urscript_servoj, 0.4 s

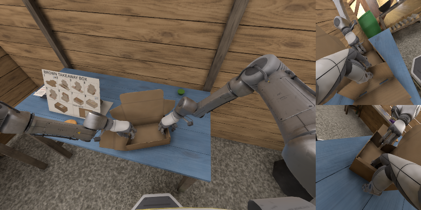R joints 78 36 -131 85 -9 14 72, 530 -91 35, 1 -12 -99, -12 99 -12, 36, tips 15 26 134, 25 79 136, 7 79 136, -11 78 131. L joints 59 55 -112 97 7 14 46, 494 145 51, -1 -19 -98, -11 97 -19, 0, tips 18 -46 134, 27 -57 131, 5 -61 131, -11 -37 104. Torso joints 870. Base. Camera 131 -3 764, 64 -3 -76, -5 -100 0
servoj([1.3551, 0.6351, -2.2795, 1.4805, -0.1651, 0.2505, 1.2491]) # right
rq_move(166) # right
set_thumb([0.015, 0.026, 0.134]) # right
set_index([0.025, 0.079, 0.136]) # right
set_middle([0.007, 0.079, 0.136]) # right
set_ring([-0.011, 0.078, 0.131]) # right
servoj([1.0296, 0.9670, -1.9613, 1.6868, 0.1221, 0.2452, 0.8047]) # left
rq_move(255) # left
set_thumb([0.018, -0.046, 0.134]) # left
set_index([0.027, -0.057, 0.131]) # left
set_middle([0.005, -0.061, 0.131]) # left
set_ring([-0.011, -0.037, 0.104]) # left
set_torso([0.870])
set_base([0.000, 0.000, 0.0000])

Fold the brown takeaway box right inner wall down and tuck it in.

servoj([1.3563, 0.6360, -2.2801, 1.4833, -0.1654, 0.2495, 1.2501]) # right
rq_move(165) # right
set_middle([0.007, 0.079, 0.135]) # right
set_ring([-0.011, 0.077, 0.131]) # right
servoj([1.0312, 0.9689, -1.9620, 1.6899, 0.1216, 0.2444, 0.8058]) # left
set_thumb([0.025, -0.076, 0.118]) # left
set_index([0.022, -0.044, 0.124]) # left
set_middle([0.005, -0.042, 0.118]) # left
set_ring([-0.011, -0.036, 0.104]) # left
set_base([0.000, 0.000, 0.0006])
